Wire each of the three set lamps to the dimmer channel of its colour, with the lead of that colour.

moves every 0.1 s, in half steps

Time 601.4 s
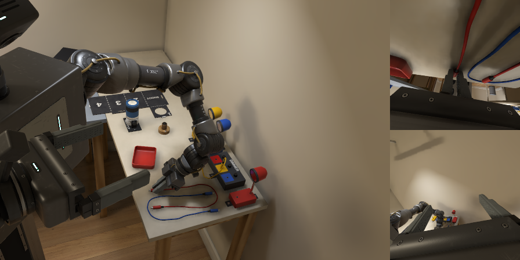C540 R484588339576507564564499423110e392582245 L492756464437577488519500402010e511659507

L500492500
L504472502500500496500
L514452507501500488500
L529434515499498474500
L545426524500494462500
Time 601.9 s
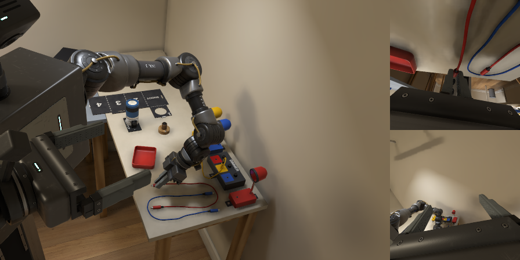C540 R485588339576507564564499423110e392582245 L495747466444582488519499402010e508652513

L565424533500490450500
L580430542505490444500
L588438548507488442500
L592446552509486440500
L596450556513484441500
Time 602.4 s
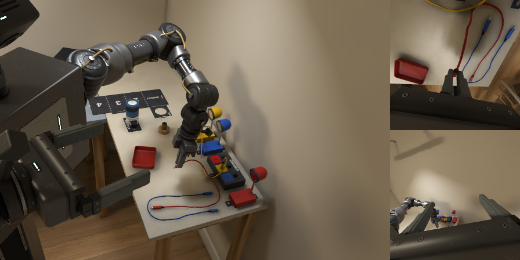C540 R484588340576507564564499423110e392582245 L515730477490599489526492404010e492635530

L595458558515484441500
L597466565519484443500
L597474569521484443500
L591482568525486443500
L579490564527490443500
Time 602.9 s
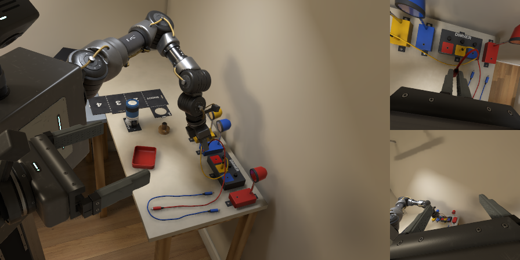C540 R484588340576507564564499423110e392582245 L539722493539592507535493407010e482630535

L558498551526492449500
L536506538526494455500
L519516525522496463500
L509526516517498471500
L505526512513498481500
